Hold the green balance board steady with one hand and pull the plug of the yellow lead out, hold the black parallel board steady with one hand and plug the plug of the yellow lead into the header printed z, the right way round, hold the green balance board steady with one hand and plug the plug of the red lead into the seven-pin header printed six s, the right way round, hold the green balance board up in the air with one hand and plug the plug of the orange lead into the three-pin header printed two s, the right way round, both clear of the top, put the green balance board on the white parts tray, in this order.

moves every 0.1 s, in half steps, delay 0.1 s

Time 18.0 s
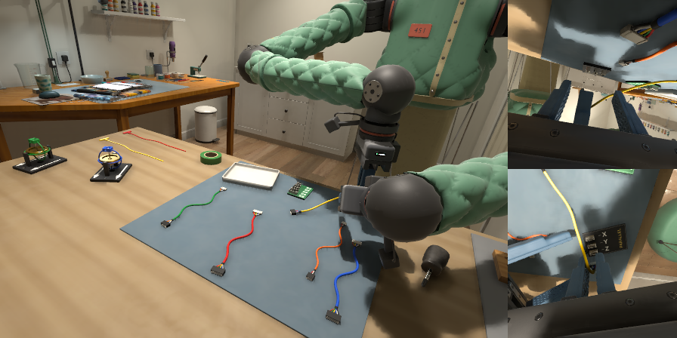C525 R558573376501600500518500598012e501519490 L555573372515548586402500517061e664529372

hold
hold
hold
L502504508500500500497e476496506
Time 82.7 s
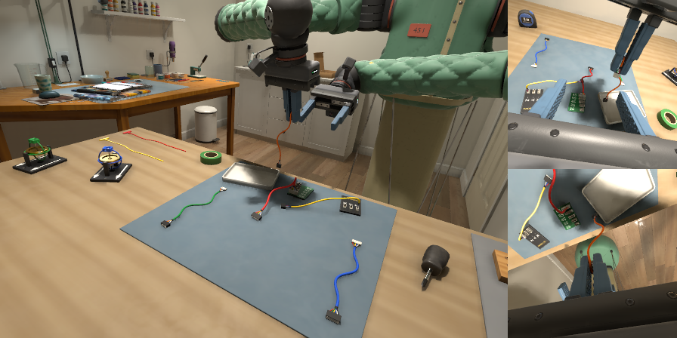C525 R522542407518597518426502568005e480490520 L537545411449544426417498556074e653498365

L536510470527476483500
L534510473528478485500
L534512473528478485503
L530514475529476487500
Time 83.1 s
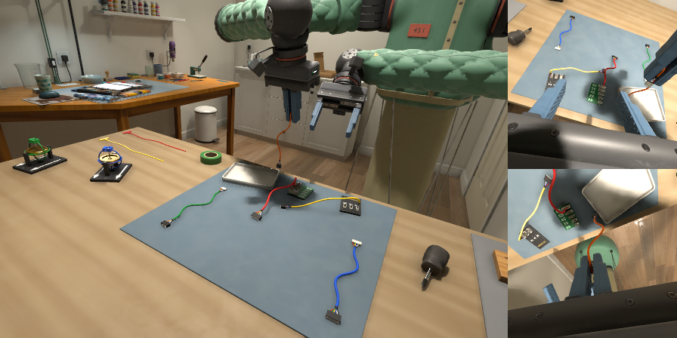C525 R522542407518597518426502568005e480490520 L544548405466563430409498542074e658502364

L527514479530476489500e519530501
L524514481531476490500e519528501
L522512482529476491500
L523514483532476492500
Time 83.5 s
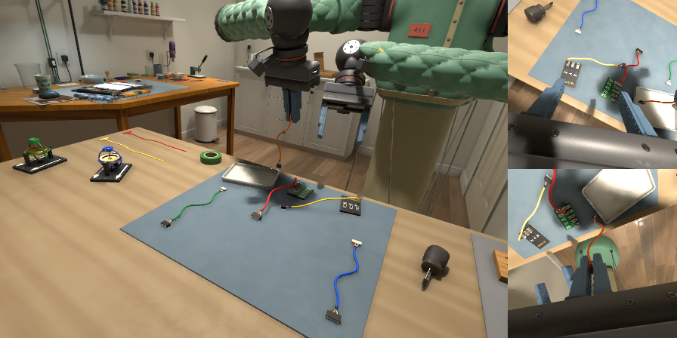C525 R522542407518597518426502568005e480490520 L549551400483579442403498525077e663507363

L519512485531478495500e516508496
L518512486532478497500e514492493
L513510486530478498500e513500495
L513514491532478497500
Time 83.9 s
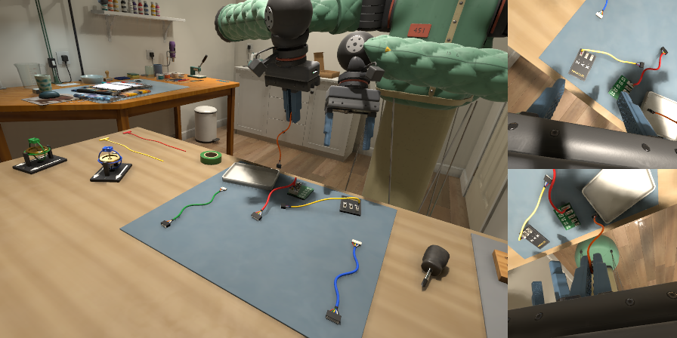C525 R522542407518597518426501568005e480490520 L552554397494591459400498509077e667510363

L511514490533476499500
L509512491532476501500
L509512491530478502500
L507512492531478504500
